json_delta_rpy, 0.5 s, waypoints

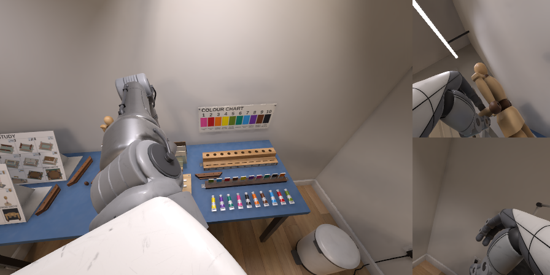R 595 -200 333, 47 23 -85, 87 -30 40, 42, tips 14 21 134, 26 79 135, 7 80 135, -11 44 71. L 58 775 245, -70 57 -42, 35 -23 -91, 3, tips 17 -38 134, 17 -66 136, 7 -49 68, -11 -47 60. Base. Head 57 42. Camera 100 72 802, 41 62 -67, 84 -55 0

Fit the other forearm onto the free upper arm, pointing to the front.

{"right": {"position": {"x": 0.3, "y": -0.8, "z": -0.3}, "rotation": {"roll": 0.1, "pitch": 0.0, "yaw": 0.0}, "thumb": {"thumb_x": -0.2, "thumb_y": 0.8, "thumb_z": -0.6}, "index": {"index_x": 0.7, "index_y": 0.5, "index_z": 0.0}, "middle": {"middle_x": 0.0, "middle_y": 0.3, "middle_z": 0.0}, "ring": {"ring_x": -0.5, "ring_y": 0.0, "ring_z": -0.6}}, "left": {"position": {"x": 16.3, "y": -13.2, "z": 9.5}, "rotation": {"roll": -0.2, "pitch": 0.1, "yaw": 0.2}, "grip": 0.06, "thumb": {"thumb_x": -0.3, "thumb_y": 2.5, "thumb_z": 0.4}, "index": {"index_x": -0.2, "index_y": -2.5, "index_z": 0.3}, "middle": {"middle_x": -0.2, "middle_y": 1.3, "middle_z": 1.3}, "ring": {"ring_x": 0.0, "ring_y": 0.7, "ring_z": 0.3}}, "base": {"forward": 0.2, "left": -0.2, "turn_left": 0.0}}
